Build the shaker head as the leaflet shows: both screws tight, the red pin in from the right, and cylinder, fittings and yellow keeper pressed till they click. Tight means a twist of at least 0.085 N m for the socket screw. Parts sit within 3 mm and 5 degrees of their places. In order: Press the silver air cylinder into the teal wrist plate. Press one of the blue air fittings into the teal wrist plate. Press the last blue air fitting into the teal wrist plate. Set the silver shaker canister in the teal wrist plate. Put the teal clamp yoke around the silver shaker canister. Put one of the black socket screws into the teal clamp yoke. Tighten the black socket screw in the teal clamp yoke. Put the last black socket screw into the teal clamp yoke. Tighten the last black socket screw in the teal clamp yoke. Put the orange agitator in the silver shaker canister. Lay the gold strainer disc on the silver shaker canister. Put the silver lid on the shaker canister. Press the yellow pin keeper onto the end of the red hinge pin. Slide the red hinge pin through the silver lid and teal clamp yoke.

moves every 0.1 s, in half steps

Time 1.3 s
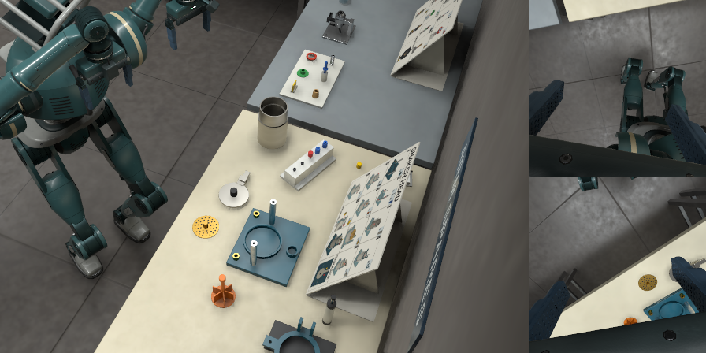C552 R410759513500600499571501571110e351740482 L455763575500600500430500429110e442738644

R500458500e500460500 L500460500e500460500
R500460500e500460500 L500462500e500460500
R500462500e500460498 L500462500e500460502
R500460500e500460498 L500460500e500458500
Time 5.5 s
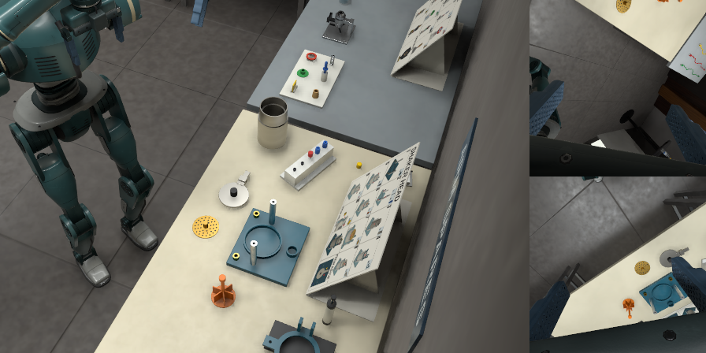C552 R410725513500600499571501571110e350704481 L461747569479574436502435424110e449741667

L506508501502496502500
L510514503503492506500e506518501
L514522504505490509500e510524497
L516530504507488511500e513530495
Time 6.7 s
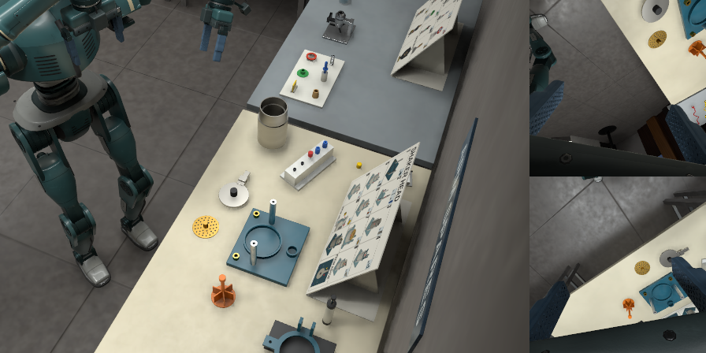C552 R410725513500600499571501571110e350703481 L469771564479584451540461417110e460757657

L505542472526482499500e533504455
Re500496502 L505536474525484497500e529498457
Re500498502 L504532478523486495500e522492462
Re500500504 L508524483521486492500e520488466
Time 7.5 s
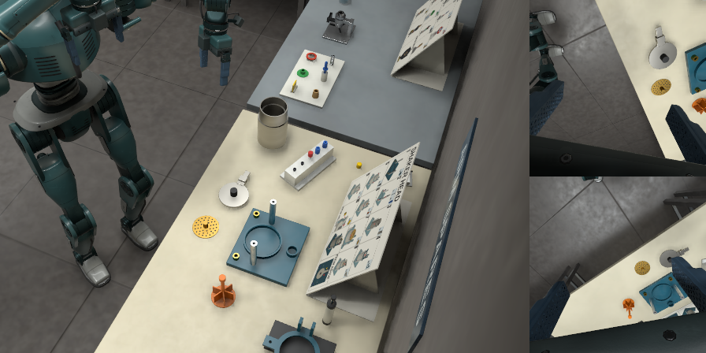C552 R410725513500600499571501571110e350703481 L472781557495596473554480418110e470753642

L502502498504496496500
hold
L502500500
hold
hold
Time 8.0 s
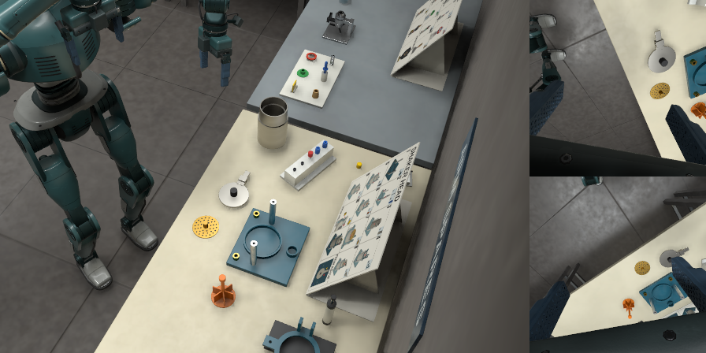C552 R410725513500600499571501571110e350703481 L472782556496597474555481419110e470753641

hold
B505498503
B514496508
B524493514
L502502496 B533490518
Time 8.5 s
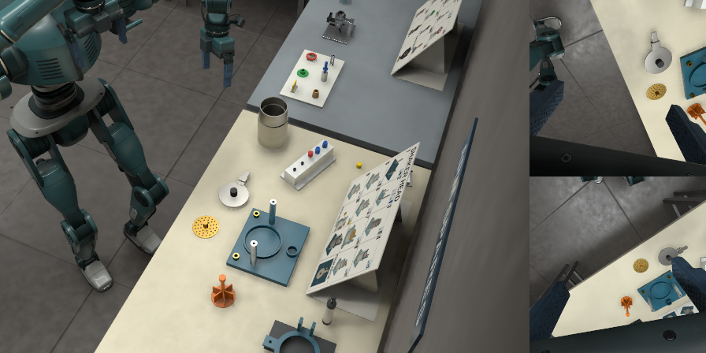C552 R412724511500600499570501572110e355703477 L474781555496597474556481420110e471753639

B541488523
B548486527
B554485531
B559484534
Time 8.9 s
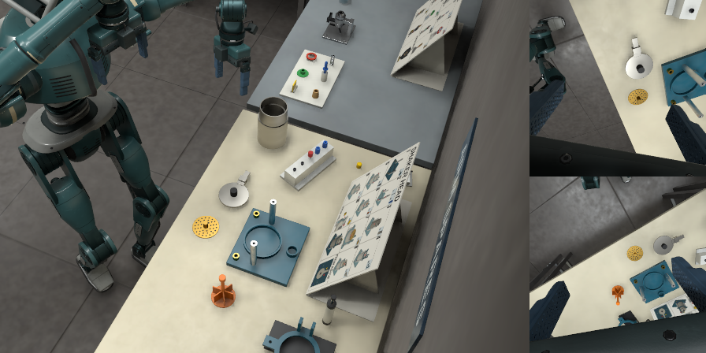C552 R427725499500600499564501577110e373703459 L485782547498597474562481424110e476753630

B563483536
B566482537
B567481538
B567481538
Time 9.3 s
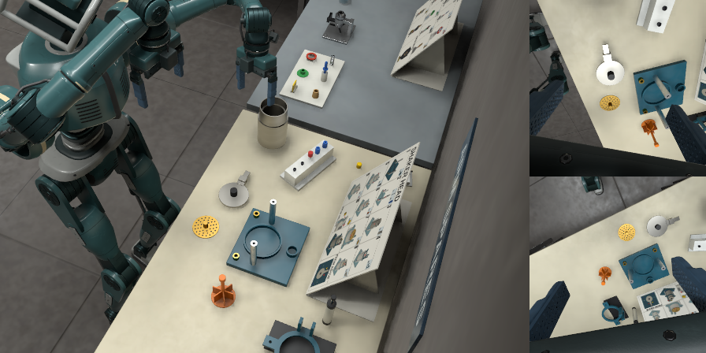C552 R453725481500600499554501584110e401703437 L504782536501597474571481432110e485753619

B565482537
B562483535
B558484533
B553485530
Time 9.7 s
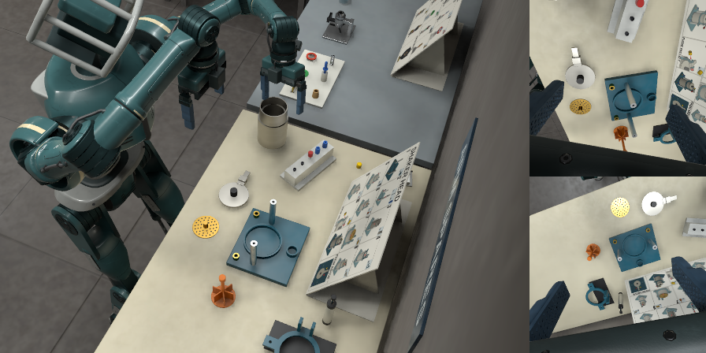C552 R477725468500600499545501589110e430703420 L522782529504597474578481440110e494753609

B546487527
B539489522
B531491518
B522494513
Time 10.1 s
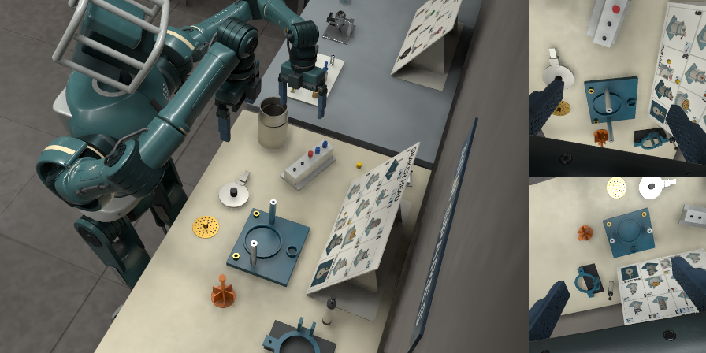C552 R494725461500600499539501592110e450703410 L534782525506597475582481446110e500753603

B512496507
hold
hold
hold
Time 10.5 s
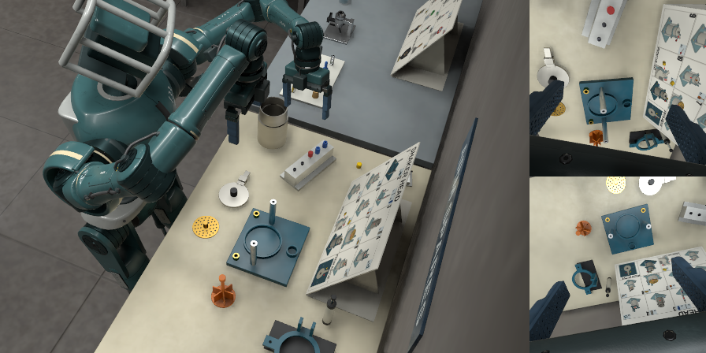C552 R496725460500600499538501593110e453703408 L536782525506597475582481447110e502753602

hold
hold
hold
hold
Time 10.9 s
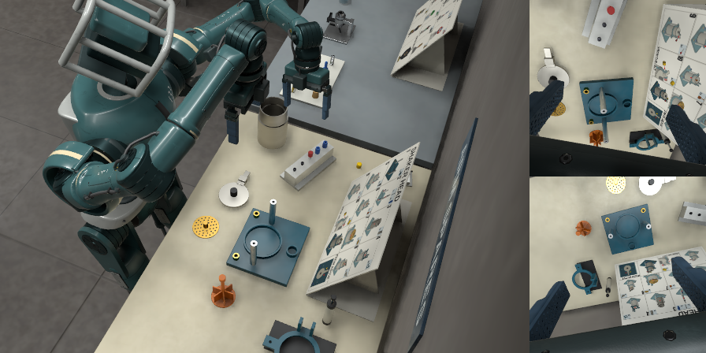C552 R496725460500600499538501593110e453703408 L536782525506597475582481447110e502753602

R508526479504514498460e483500474
R517552456508530497460e463502450
R521562442511536495460e458506443
R520560444513536495460e468518444
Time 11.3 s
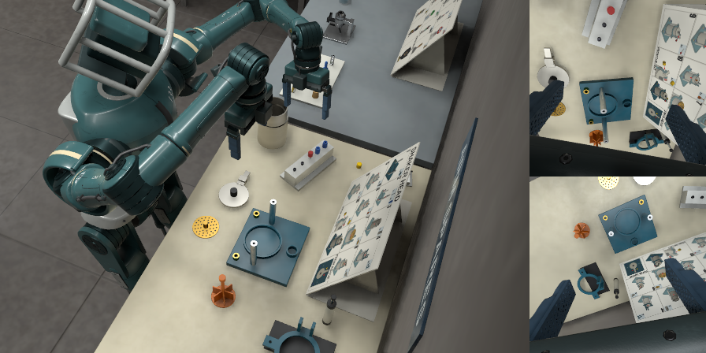C552 R499734453502600504553496585092e447704400 L536782525506597475582481447110e502753602

R524560448513536495460e478528445
R526562449510536497465
R530562451512536499500
R531562453512534499500
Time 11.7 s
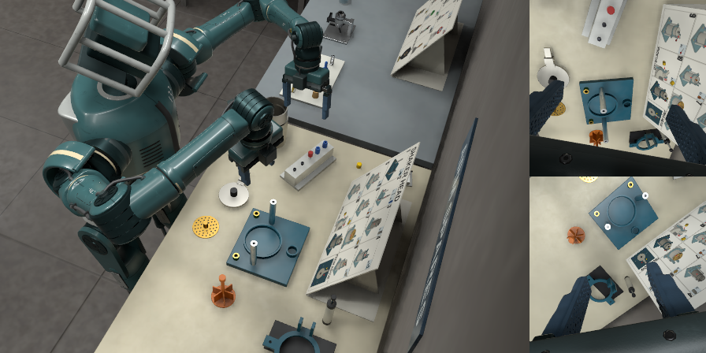C552 R504745443506599510571488569061e444711389 L536782525506597475582481447110e502753602

R533562455512534499500
R535564456514536500500
R535564456514536500500
R535564458512534499500
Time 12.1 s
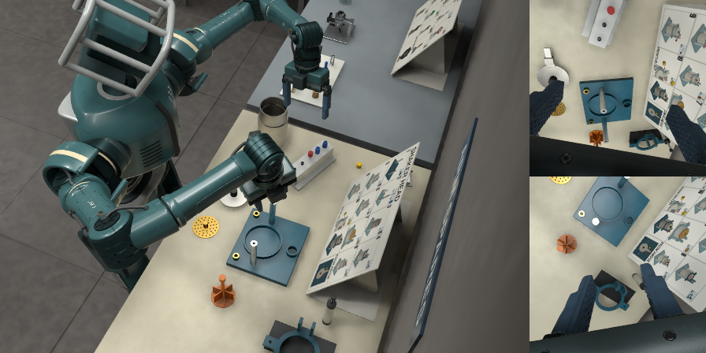C552 R512760432511597520588482544048e443719382 L536782525506597475582481447110e502753602

R537562460512534499500
R542562465514534502500
R548564471516534504500
R551564476516534504500
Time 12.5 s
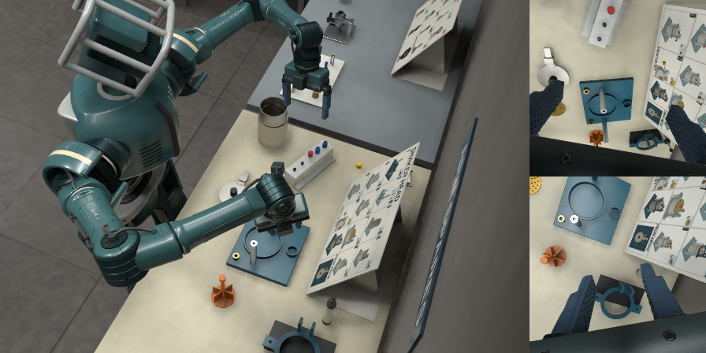C552 R521774425515595526596480518048e444727378 L536782525506597475582481447110e502753602

R553562478516534504500
R553562478516534504500
R553562478516534504500
R555562478516534504500
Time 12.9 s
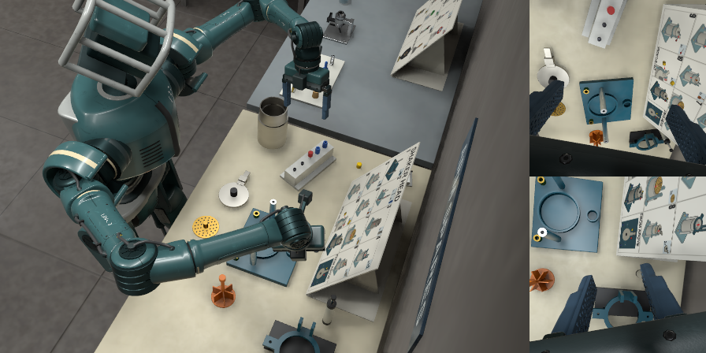C552 R531786421519593532598482494048e450736378 L536782525506597475582481447110e502753602

R556562482518532504500
R558562486517532506500e536538518
R560560489517532506500e539536525
R561558491519532508500
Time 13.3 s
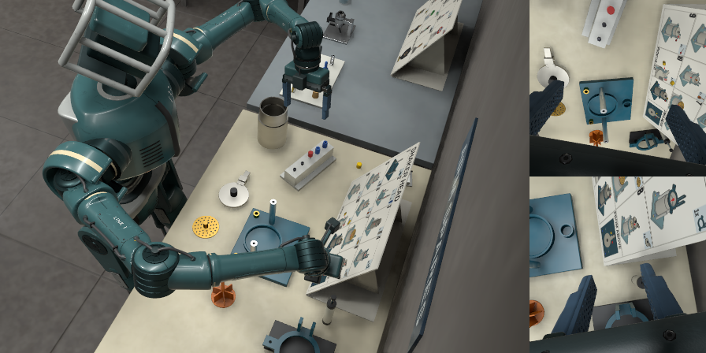C552 R545801417524589540593490466048e458744382 L536782525506597475582481447110e502753602

R561558491519532508500
R557554492517530506500
R535534496510518503500
R512512499
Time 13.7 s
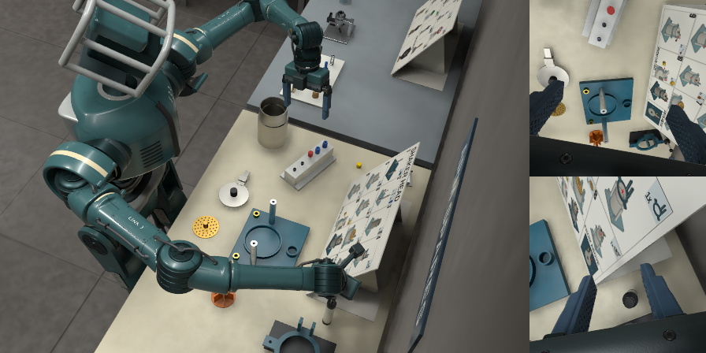C552 R556811415527585545585500448048e466754389 L536782525506597475582481447110e502753602

hold
R500498500
R500502498
R502522498
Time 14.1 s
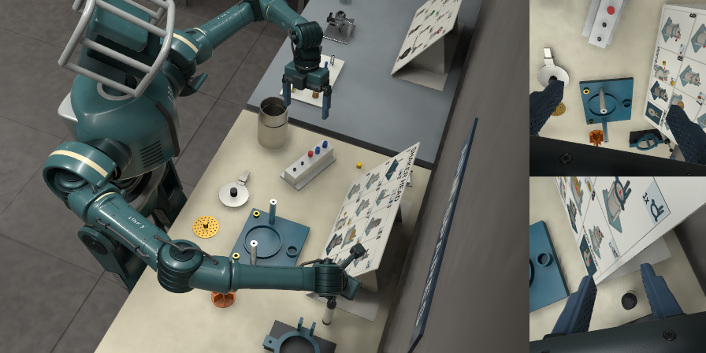C552 R556812415528585545585500448048e466754389 L536782525506597475582481447110e502753602

R504542498500502500500
R502550496
R497548494
R495544491
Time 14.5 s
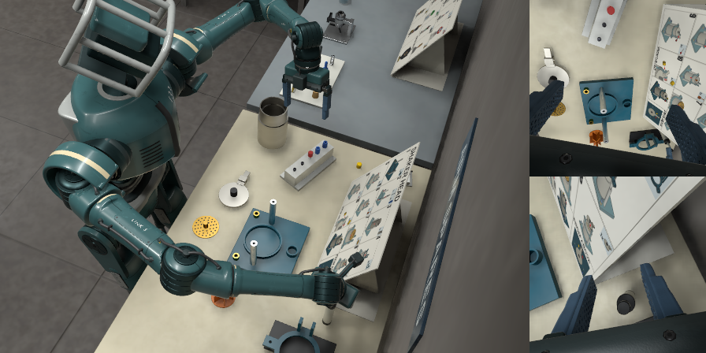C552 R556822415528585545585500447048e467760390 L536782525506597475582481447110e502753602

R495544489
R495546491
R495544491
R495544491
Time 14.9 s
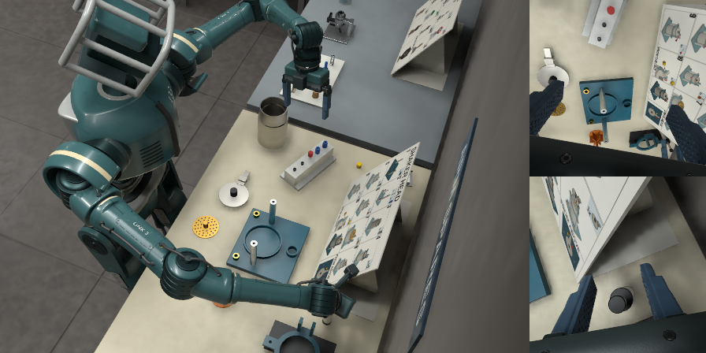C552 R555831413528585545585500447048e467765391 L536782525506597475582481447110e502753602

R495542491
R496526496
R498510500
hold
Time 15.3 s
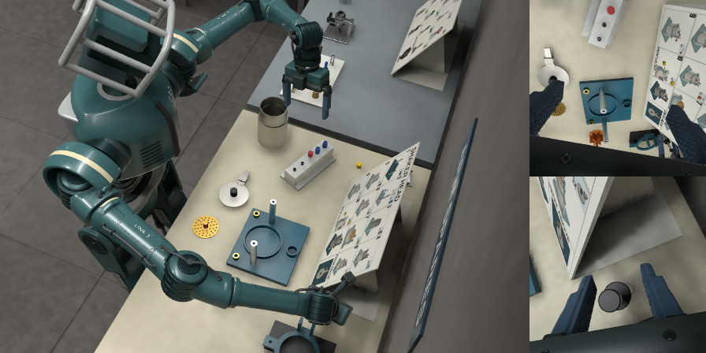C552 R555837412528585545585500447048e467769392 L536782525506597475582481447110e502753602

hold
R500500498500500500460
R500500498500500500460
R500500500500500500460
